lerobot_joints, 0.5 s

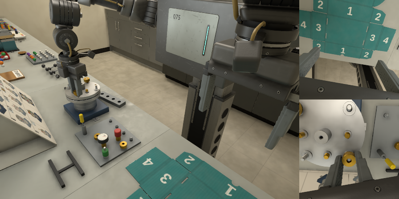R joints 110 33 -114 112 -72 11 152, 490 -236 140, 0 0 -100, -27 96 0, 24. L joints -26 139 40 121 -67 37 157, 424 346 323, 0 0 -100, 0 -100 0, 110. Torso joints 752. Base. Camera 697 438 517, -56 -63 -53, -76 65 3
{"right_j1.pos": 109.9, "right_j2.pos": 32.6, "right_j3.pos": -113.8, "right_j4.pos": 112.5, "right_j5.pos": -72.0, "right_j6.pos": 10.6, "right_j7.pos": 152.4, "right_grip.pos": 22, "left_j1.pos": -26.1, "left_j2.pos": 139.2, "left_j3.pos": 40.3, "left_j4.pos": 120.6, "left_j5.pos": -67.2, "left_j6.pos": 37.4, "left_j7.pos": 156.8, "left_grip.pos": 100, "t1.pos": 752.2, "forward.pos": 0.0, "left.pos": 0.0, "turn_left.pos": 0.0}

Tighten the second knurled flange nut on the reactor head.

{"right_j1.pos": 109.9, "right_j2.pos": 32.6, "right_j3.pos": -113.8, "right_j4.pos": 112.7, "right_j5.pos": -71.9, "right_j6.pos": 10.6, "right_j7.pos": 150.6, "right_grip.pos": 36, "left_j1.pos": -26.1, "left_j2.pos": 139.2, "left_j3.pos": 40.3, "left_j4.pos": 120.6, "left_j5.pos": -67.2, "left_j6.pos": 37.4, "left_j7.pos": 156.8, "left_grip.pos": 100, "t1.pos": 752.2, "forward.pos": 0.0, "left.pos": 0.0, "turn_left.pos": 0.0}
